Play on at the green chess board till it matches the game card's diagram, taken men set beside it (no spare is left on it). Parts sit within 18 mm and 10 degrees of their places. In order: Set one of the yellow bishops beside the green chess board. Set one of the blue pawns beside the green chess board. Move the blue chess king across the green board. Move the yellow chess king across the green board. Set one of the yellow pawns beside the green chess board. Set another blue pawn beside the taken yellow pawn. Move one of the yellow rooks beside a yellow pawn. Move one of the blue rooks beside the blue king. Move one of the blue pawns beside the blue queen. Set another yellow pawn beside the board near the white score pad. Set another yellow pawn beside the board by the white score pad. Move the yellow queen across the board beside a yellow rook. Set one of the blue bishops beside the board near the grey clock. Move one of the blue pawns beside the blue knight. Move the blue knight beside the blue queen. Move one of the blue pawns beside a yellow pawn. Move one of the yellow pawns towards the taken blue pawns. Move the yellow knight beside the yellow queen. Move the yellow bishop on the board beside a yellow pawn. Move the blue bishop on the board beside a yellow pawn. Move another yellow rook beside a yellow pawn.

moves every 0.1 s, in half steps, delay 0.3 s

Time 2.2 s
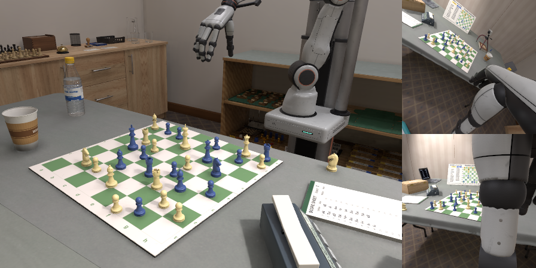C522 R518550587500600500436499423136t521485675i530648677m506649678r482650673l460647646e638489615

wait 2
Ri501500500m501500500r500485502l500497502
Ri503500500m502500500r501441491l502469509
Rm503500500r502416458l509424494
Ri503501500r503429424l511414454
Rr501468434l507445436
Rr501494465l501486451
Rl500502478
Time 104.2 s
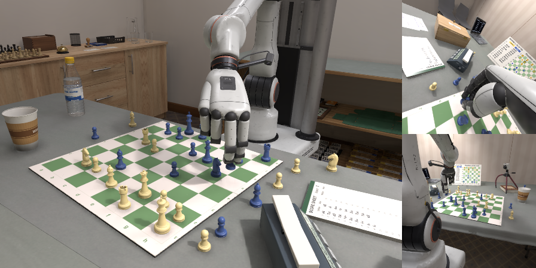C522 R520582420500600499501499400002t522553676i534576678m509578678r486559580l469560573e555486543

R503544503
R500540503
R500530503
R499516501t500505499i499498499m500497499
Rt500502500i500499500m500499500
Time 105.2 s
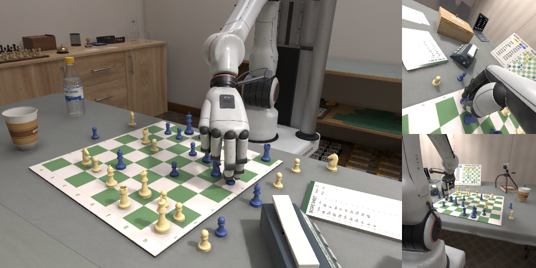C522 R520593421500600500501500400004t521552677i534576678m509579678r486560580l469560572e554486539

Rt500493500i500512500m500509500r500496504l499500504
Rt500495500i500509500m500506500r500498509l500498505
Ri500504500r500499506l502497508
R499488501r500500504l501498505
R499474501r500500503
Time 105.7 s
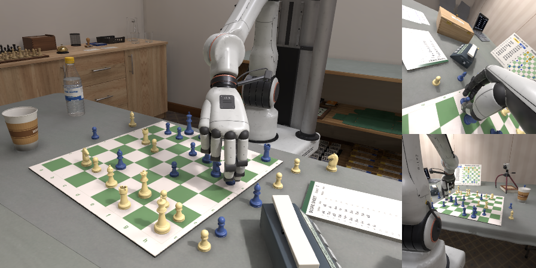C522 R520593421500600500501500400020t521546677i534587678m509587678r486557583l468559575e554486539

R495458507500504500500r500500503l500500502
R488444516500508500500r500500503
R476448527500514500500t500497500i500503500m500503500r500500503l501500502
R467472535501518499500r500500503l501499502
R465492536501518499500i500502500
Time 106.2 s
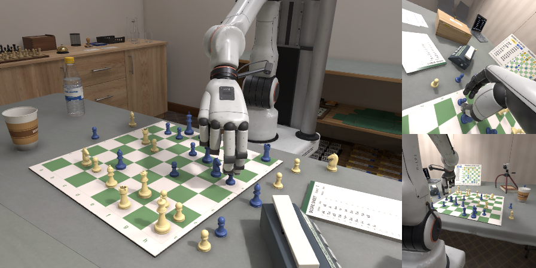C522 R519586421500600500499500400023t521544677i534589678m509588678r486557590l469557582e555486542

R473500530500514500500
R482500519501510501500
hold
hold
R499498501
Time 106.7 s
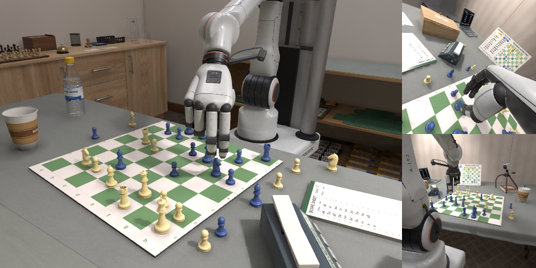C522 R512581429501600499485499401028t521542677i534591678m509591678r486557594l470556584e559486549

hold
R499506501
R500516500
R501528501
R501540501
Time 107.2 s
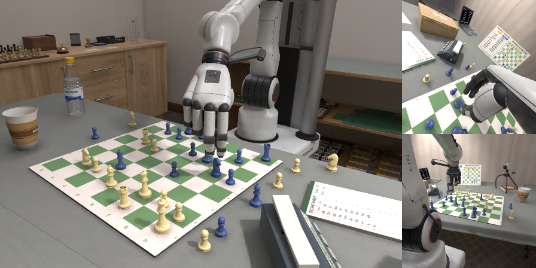C522 R511581430500600500484500401028t521542677i534591678m509591678r486557594l470556584e559486550

R499542501
R499538501
R499528501t500506500i500494500m500495500
R501518501
R500508500t500506500i500494500m500495500
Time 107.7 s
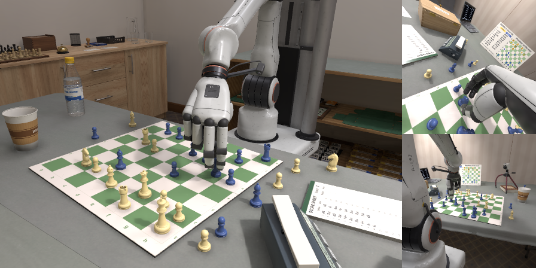C522 R511590430500600500484500401028t521542677i534591678m509591678r486557594l470556584e558486547

Rt500505500i500494500m500495500
Rt500504500i500494500m500495500
Rt500505500i500494500m500494500
Rt500500499i500499500m500494500
Ri499500499m500494500
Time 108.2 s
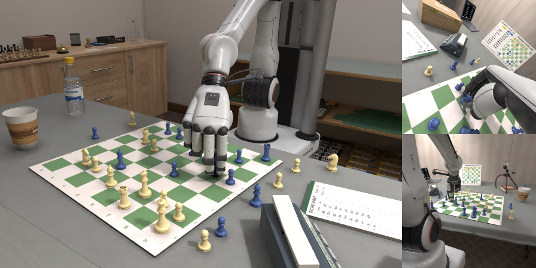C522 R511594430500600500484500401013t521549677i534583679m509584678r486557594l470556584e557486545

Rm500494500
Rt501505499i499495499m500500499
Rt501510498i500494499m499499498r500501497l500500497
Rt500507499i500495499m499501499r500500496l501500496
Rt500507499m500499499r500500496
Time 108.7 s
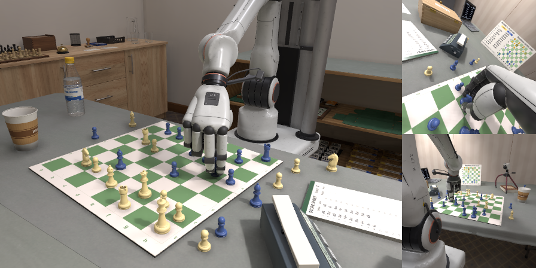C522 R511594430500600500484500401010t521548676i533581678m509576679r486557594l470556584e557486545

R500490503t501506499m500498499r500500496l501501496
R500472503r500500496
R491452505500496500500r499500496l500501497
R478436514500492500500i499496499r499501497l500501497
R460444525500486500500t502507498i499495499r499501497
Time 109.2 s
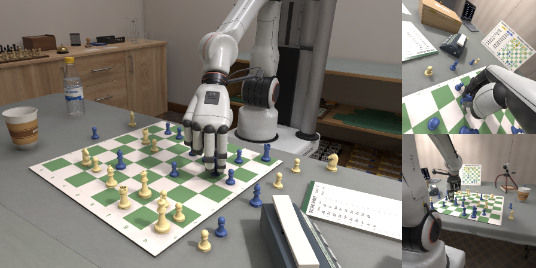C522 R511593430500600500484500401008t520550677i534580678m509578678r486557588l470556579e557486545

R443468535500480500500m500497499l500501498
R443496535501480499500t502508498i498494498r500501497l500501498
R459516526501486499500l500501498
R478518514501492499500r500502497l500501498
R493510507l500501498
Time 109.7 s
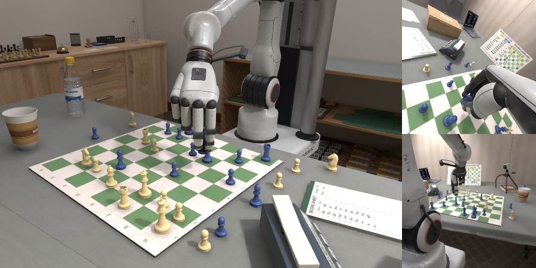C522 R501581436499600499496499400007t520550677i534580679m509578678r486558584l469558575e559486548

Rt502507498i499495498r500502498
Rt502506498m500498499r500501500l501499501
Rr500500502
R500510500l501499502
R501526499
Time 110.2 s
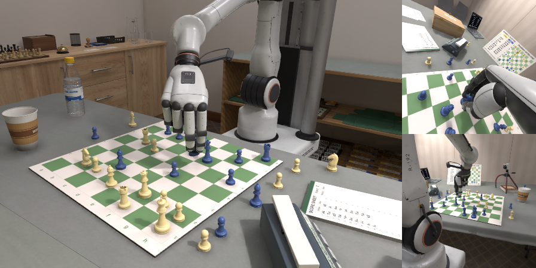C522 R497584439500600500501500400007t520550677i534580679m509578678r486560580l469560572e557486544

R503540500
R500542500
R499536501
R501524501
R501510501t501503499i500498499m500499499
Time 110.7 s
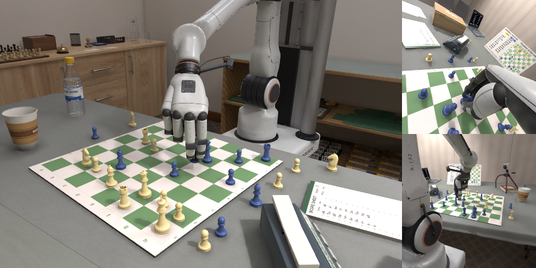C522 R497590438500600500501500400008t520550676i534579678m509578678r486560582l469558575e556486542

R501502501t500501500i500501500m500501500
R500500503t500499500
Rt500499500i500502500m500502500
Rt500498500i500503500m500503500
Rt500497500i500503500m500504500
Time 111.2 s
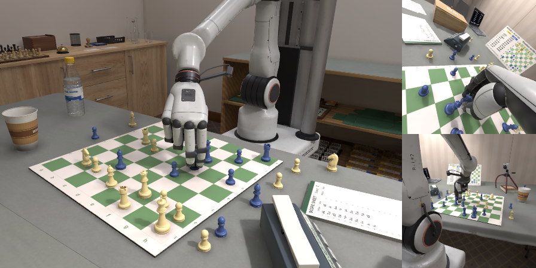C522 R497594438500600500501500400009t520549677i534580678m509578677r486560582l469558575e554486541

Rt501492500i500510500m500511500r500498503l501498503
R500498500t501494500r500498507l501498506
Rt501497500r500499506l500499505
Rr500500505l500500504
Rr500500503l500500502
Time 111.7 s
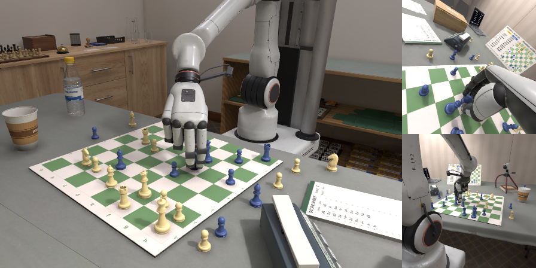C522 R497595438500600500501500400023t521543677i534587678m509587677r486559584l470557576e554486541

R501488501r500500503l500500502
R500470503r500500503l500500502
R490452495r500499502l501500502
R477440483r500499502
R463450471t500501500i500499500l501499501
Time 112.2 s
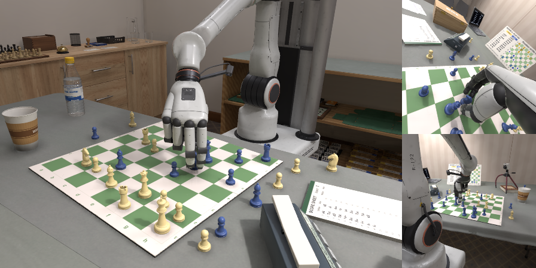C522 R498593438500600500501500400028t521542677i534591678m509591677r486558591l469556582e554486541

R450474462t501505499i499497499m500499500r500500499l500499499
R451500463t500502500i500497500r499500500l500499501
R465512473t500502500i500499500
R481512485t500504499i500498499m500498499r500500498l501501499
Rt500500499i500499500m500500501r500500501l501500500
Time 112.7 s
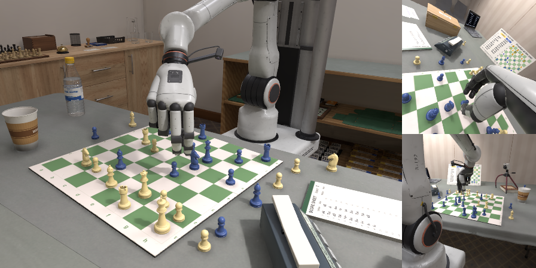C522 R488582431500600500501500400025t522544676i534590678m509590677r486557593l470555583e551486538

Rt500503499i500498500m500499500r500500499l500500499
Rt500504499i499497500m500498499r500500496l500500496
Rr500500496l501501496
R500506500t500497501i500502500m500500501r500500502l501500502
R501518501t500497501i500501500m500501501r500500504
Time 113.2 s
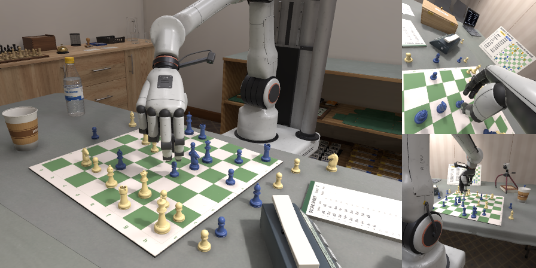C522 R485584428500600500501500400020t522547675i534587678m509589678r486557593l470555583e546487532

R501528501t500495502i501503501r500500503l500500503
R500532503t500498501r500500501l500500501
R501530501t500503500i500496500m500496500
R500522503t500505500
R500510500t500505500i500494500m500496500
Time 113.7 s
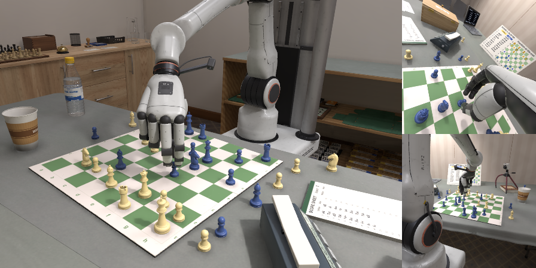C522 R485589428500600500501500400021t521545676i533588678m509588678r486557593l470556584e545487532

Rt500504500i500496500m500495500
Rt500504500i500496500
R500498503t500504500i500495500m500495500
Rt500504500i500495500m500495500
Rt499500500i500497500m500495500
